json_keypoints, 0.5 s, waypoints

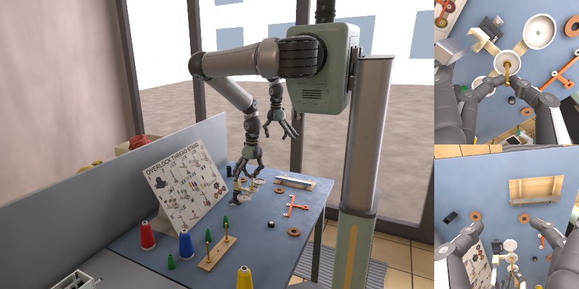R 324 -303 247, 0 0 -100, -100 0 0, 69, tips 0 -44 145, 23 103 129, 0 43 147, -23 100 132. L 322 -5 152, 2 0 -100, -76 -65 -2, 2, tips 0 12 145, 23 -80 145, 0 -8 146, -23 -79 145. Base. Camera -169 1039 701, 51 -80 -33, -85 -52 -5
{"right": {"points": [324.2, -302.6, 367.0, 368.4, -302.7, 246.8, 279.2, -302.8, 247.2], "thumb": [0.0, -44.4, 144.8], "index": [23.0, 102.5, 129.3], "middle": [0.0, 42.5, 146.7], "ring": [-23.0, 99.9, 131.6]}, "left": {"points": [319.1, -5.0, 271.8, 313.2, -11.7, 151.6, 330.2, 2.6, 152.0], "thumb": [0.0, 11.5, 144.7], "index": [23.0, -79.9, 144.6], "middle": [0.0, -8.4, 146.2], "ring": [-23.0, -79.1, 144.9]}, "base": [0.0, 0.0, 0.000]}

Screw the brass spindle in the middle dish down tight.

{"right": {"points": [324.4, -302.8, 366.7, 368.5, -303.0, 246.6, 279.4, -303.1, 246.9], "thumb": [0.0, -44.0, 144.8], "index": [23.0, 102.0, 129.6], "ring": [-23.0, 103.1, 128.5]}, "left": {"points": [319.1, -5.1, 272.2, 313.9, -14.1, 152.0, 329.3, 5.5, 152.5], "thumb": [0.0, 13.5, 145.0], "index": [23.0, -79.5, 144.8], "middle": [0.0, -9.5, 146.2], "ring": [-23.0, -78.7, 145.1]}, "base": [-0.7, -0.1, 0.000]}
